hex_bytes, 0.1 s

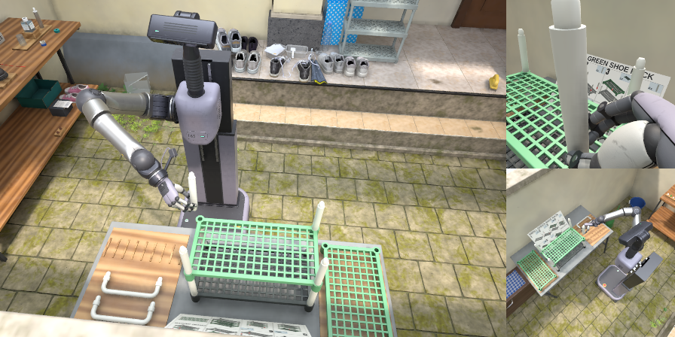R -179 889 657, 71 70 6, 18 -9 -98, 16, tips 13 25 105, 20 54 105, 6 53 106, -8 36 47. Base. Camera 1196, 1 74 67, 100 -2 0

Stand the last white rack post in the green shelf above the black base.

7D57F78337FA83085AFC8800800800800800800800800800800800800800800800
